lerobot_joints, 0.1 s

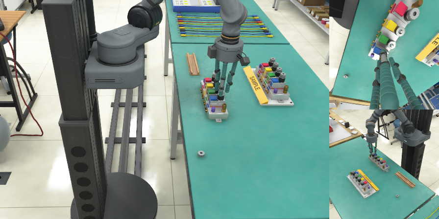R joints -49 77 28 117 -12 42 160, 451 -34 101, -1 -1 -100, 30 95 -1, 31. Torso joints 800. Base. Camera 165 -1079 759, 5 81 -58, 100 -5 3
{"j1.pos": -49.5, "j2.pos": 76.9, "j3.pos": 27.6, "j4.pos": 116.9, "j5.pos": -11.5, "j6.pos": 41.5, "j7.pos": 160.1, "grip.pos": 24, "t1.pos": 800.0, "forward.pos": 0.0, "left.pos": 0.0, "turn_left.pos": 0.0}

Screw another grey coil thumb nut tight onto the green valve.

{"j1.pos": -47.7, "j2.pos": 76.5, "j3.pos": 24.5, "j4.pos": 117.0, "j5.pos": -12.4, "j6.pos": 44.9, "j7.pos": 154.3, "grip.pos": 24, "t1.pos": 800.0, "forward.pos": 0.0, "left.pos": 0.1, "turn_left.pos": 0.0}
